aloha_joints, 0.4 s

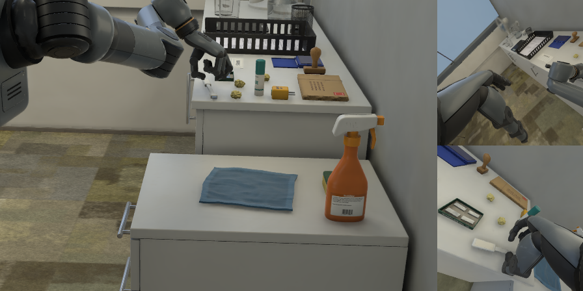R joints 59 35 -41 55 25 -105 104, 702 -378 155, -1 0 -100, 2 -100 0, 13, tips 17 26 107, 26 66 109, 6 44 69, -13 41 61. L joints 119 31 -71 54 -96 90 -131, 601 -89 500, 0 0 -100, -100 0 0, 96, tips 17 13 122, 29 -106 123, 6 -107 125, -18 -107 121. Torso joints 453. Camera -1107 -694 654, 93 15 -35, 17 -99 3
[2.085, 0.534, -1.248, 0.943, -1.676, 1.563, -2.281, 1.00, 0.017, 0.013, 0.122, 0.029, -0.106, 0.123, 0.006, -0.107, 0.125, -0.018, -0.107, 0.121, 1.037, 0.618, -0.716, 0.952, 0.429, -1.833, 1.816, 0.13, 0.017, 0.026, 0.107, 0.026, 0.066, 0.109, 0.006, 0.044, 0.069, -0.013, 0.041, 0.061, 0.453]

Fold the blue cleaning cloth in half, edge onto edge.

[2.086, 0.533, -1.248, 0.942, -1.675, 1.563, -2.282, 1.00, 0.017, 0.013, 0.122, 0.029, -0.106, 0.123, 0.006, -0.107, 0.125, -0.018, -0.107, 0.121, 0.754, 0.908, -0.562, 1.541, 0.491, -1.885, 1.650, 0.14, 0.017, 0.025, 0.107, 0.026, 0.067, 0.109, 0.006, 0.044, 0.074, -0.013, 0.040, 0.066, 0.452]
